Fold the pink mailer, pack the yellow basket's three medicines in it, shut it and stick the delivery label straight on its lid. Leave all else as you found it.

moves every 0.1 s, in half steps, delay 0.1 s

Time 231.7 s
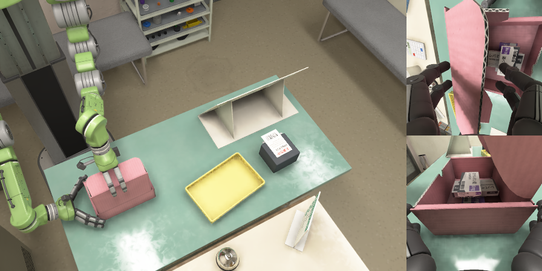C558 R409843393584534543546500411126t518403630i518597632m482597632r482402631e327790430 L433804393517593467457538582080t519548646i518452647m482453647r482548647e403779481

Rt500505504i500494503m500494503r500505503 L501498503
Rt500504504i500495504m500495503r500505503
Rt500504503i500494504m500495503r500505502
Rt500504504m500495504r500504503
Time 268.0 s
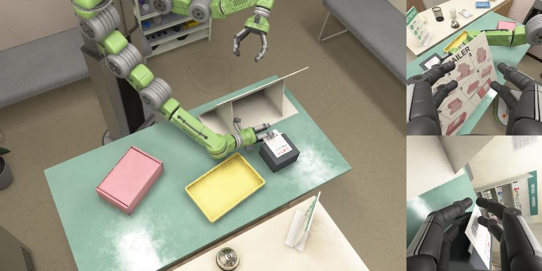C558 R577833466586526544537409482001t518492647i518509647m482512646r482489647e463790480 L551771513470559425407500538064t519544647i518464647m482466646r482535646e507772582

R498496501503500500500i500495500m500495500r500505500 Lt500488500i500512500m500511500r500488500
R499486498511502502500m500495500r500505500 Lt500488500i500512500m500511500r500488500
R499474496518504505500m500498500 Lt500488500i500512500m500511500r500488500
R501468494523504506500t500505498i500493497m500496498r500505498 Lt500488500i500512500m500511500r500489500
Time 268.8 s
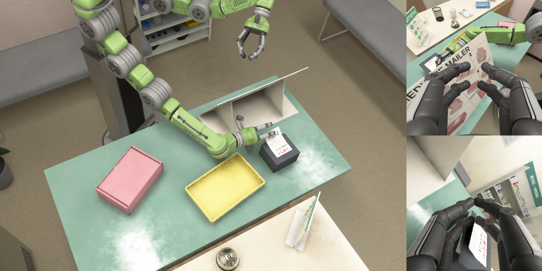C558 R579824464587521546540417462000t518494647i518507647m482508646r482494646e464788478 L552771513470559425407500538012t519515647i518487647m482487646r482512647e507772582

R507458478517502500500i500494497 Lt500496500i500501500m500501500r500499500
R510458479514502500500t500504498 Lt500495499i500504498m500503499r500496498
R510456479514502500500 Lt500501501i500496501m500497501r500504501
R507456483514502500500i500495497 Lt500501501i500498501m500499501r500502501
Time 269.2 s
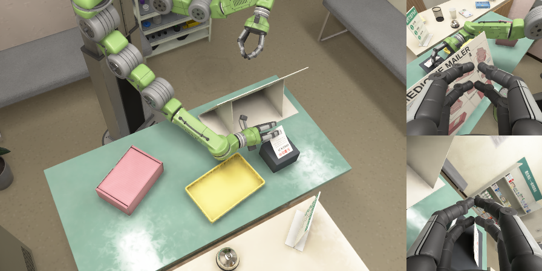C558 R581816459587515546539422451000t518494647i518507647m482507646r482494646e467783475 L551771513470559425407500538003t519511646i518493645m482492645r482507645e507772582

R506450484514502500500 Lt500497499i500504499m500505499r500496499
R500446486514502500500t500503498 Lt500499500i500498501m500498501r500502501
R491444487512500499500 Lt500499501m500498501
R468452486508500497500 Lt500500501
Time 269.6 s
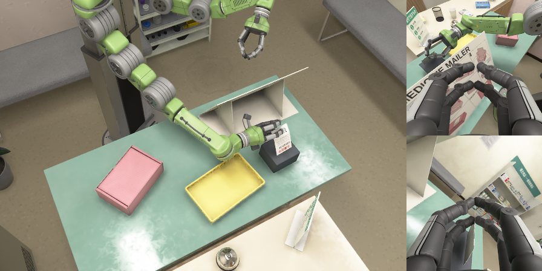C558 R582805455588510546539428442000t518495647i518507647m482507646r482494646e467781473 L552771513470559425407500538003t519511646i518492646m482492646r482508646e507772582

R448462485505500497500
R442474487i500495498
R450478488
R469488495t500503498
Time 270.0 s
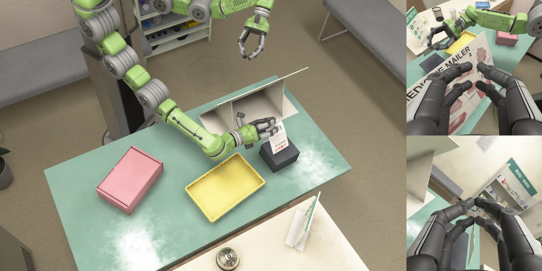C558 R573798452588508546538429440000t518494646i518507647m482507646r482494646e459786474 L551771513470559425407500538006t519511647i518489647m482490647r482511647e507772582

hold
hold
Ri500496498
Rt500502499
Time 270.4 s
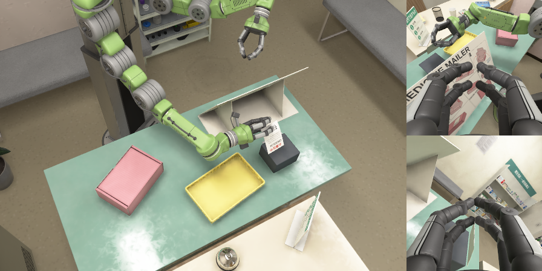C558 R570798452588508547538429440000t518494646i518507647m482507646r482494646e458786475 L552771513470559425407500538006t519511647i518489647m482490647r482511647e507772582

hold
hold
B498496499
B495488498
B491478497
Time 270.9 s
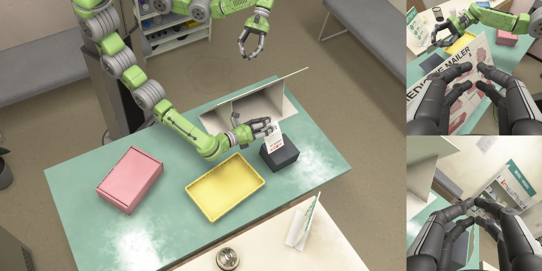C558 R570798451588508546538429440000t518494646i518507646m482507646r482494646e456786473 L551771512469559425407500538006t519511647i518489647m482490647r482511647e505772581

B487470495
B483462493
B480454492
B477448491
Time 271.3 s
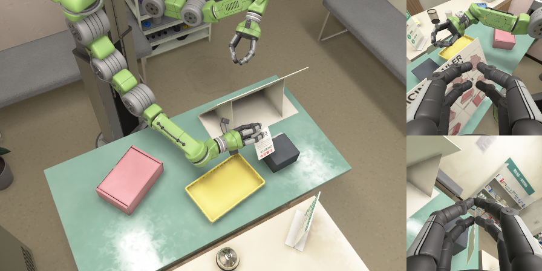C558 R555798441589508545537429440000t518494646i518507646m482507646r482494646e440786464 L537771503468559426408500539006t519511647i518489647m482490647r482511647e491772571

B475443490
B473440490
B472437490
B471435489
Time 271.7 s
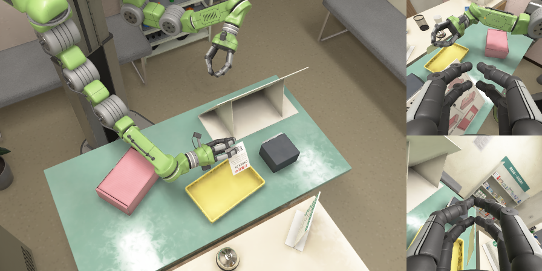C558 R529798424590508543535429439000t518494646i518507646m482507646r482494646e414786450 L513771486466559427409500542006t519511647i518489647m482490647r482511647e468772555

B471434488
B472435488
B472437489
B474440490
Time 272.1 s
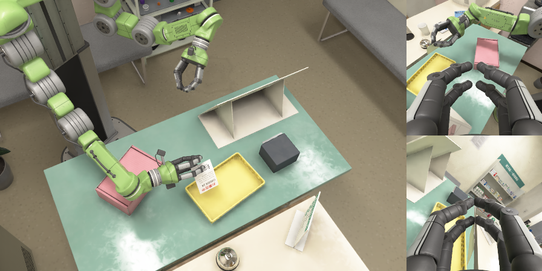C558 R498797405592508540533429437000t518494646i518507646m482507646r482494646e385786435 L484771467464559428411500545006t519511647i518489647m482490647r482511647e442772538

B476445491
B478451491
R502500506500500500500 B481458492
B485465494
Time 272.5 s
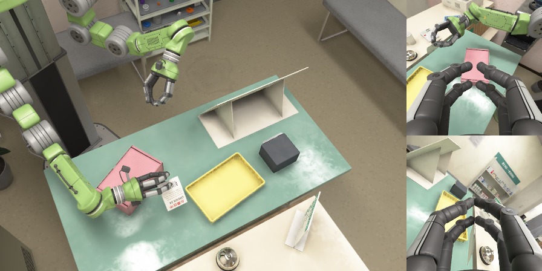C558 R472798390593507537531429436000t518494646i518507646m482507646r482494646e361786424 L460771453462559429412500547006t519511647i518489647m482490647r482511647e422772526

B488473496
B492481497
R504498504 B496490498
hold
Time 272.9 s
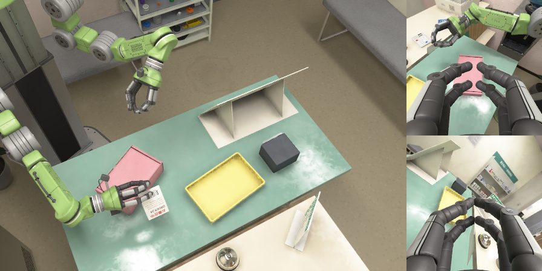C558 R460798384593507536530429436000t518494646i518507646m482507646r482494646e352786420 L449771447461559429412500548006t519511647i518489647m482490647r482511647e414772521

hold
hold
Ri500497499
hold
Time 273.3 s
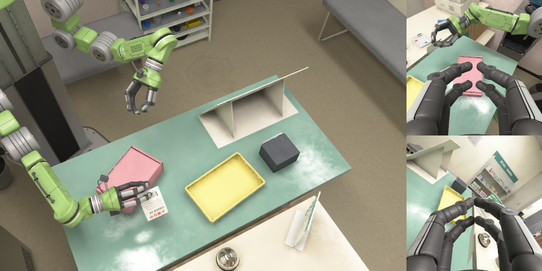C558 R462798384593508536531429436000t518494646i518507646m482507646r482494646e352786420 L450771447461559429412500548006t519511647i518489647m482490647r482511647e414772521

Rt500502499
Ri500497498
hold
hold
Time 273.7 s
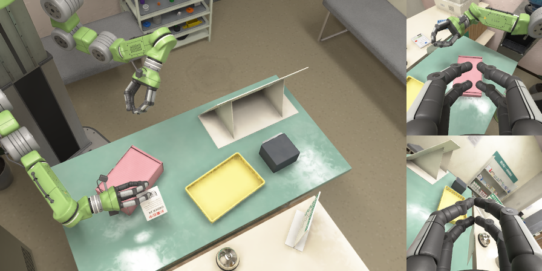C558 R461797384593507536530429436000t518494646i518507646m482507646r482494646e352786420 L449771447461559429412500548006t519511647i518489647m482490647r482511647e414772521

hold
hold
hold
R480500520500488500500 L504524486503500497500
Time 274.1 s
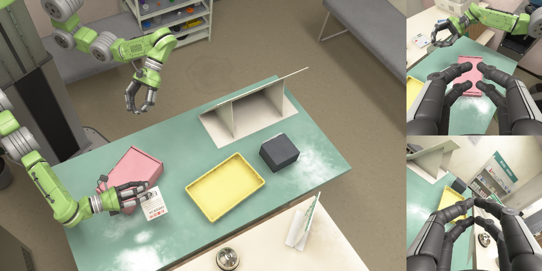C558 R461798384593507536530429436000t518494646i518507646m482507646r482494646e352786420 L450771447461559429412500548006t519511647i518489647m482490647r482511647e414772521

R465504542501474499500 L512552471507502496500
R457506554501466499500 L518572460509502495500
R454506557501462499500 L522580456510502494500
R453506558501460499500 L523584453510502494500
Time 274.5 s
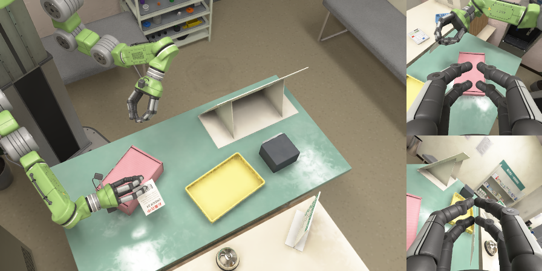C558 R454799393585507552541430442000t518494646i518507646m482507646r482494646e351786420 L452782441462564433413500550006t519511647i518489647m482490647r482511647e416776517

R453506561503460497500 L521584454509502492500
R453506561502460496500 L521584454510502491500
R453504561502460496500i500496499 L521584454510500491500
R457510557501466499500 L521584454512500492500
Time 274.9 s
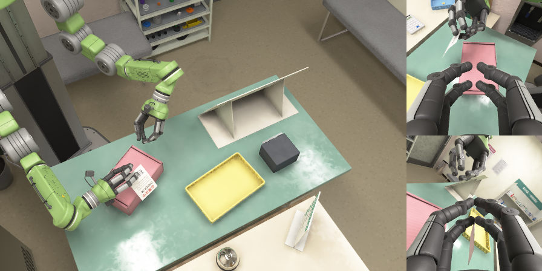C558 R444800405568505573554429454000t518494646i518507646m482507646r482494646e352785419 L457800431463570439414500552006t519511647i518489647m482490647r482511647e420780510

R460518552501472499500 L521582454510500494500
R467524541501482499500 L518566463507502493500
R476524530500492500500 L511548474505500493500
R486516518 L505524488
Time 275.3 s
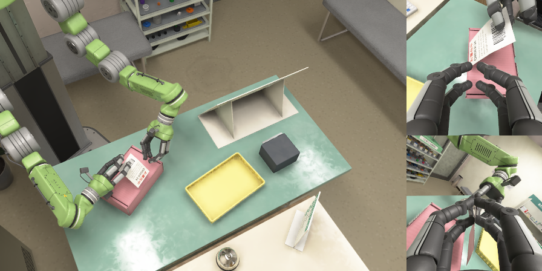C558 R437805415556504583560429462000t518494646i518507646m482507646r482494646e351787421 L462816422465576445415499553006t519511647i518489647m482490647r482511647e424781504

L500508497
R496498504
hold
hold
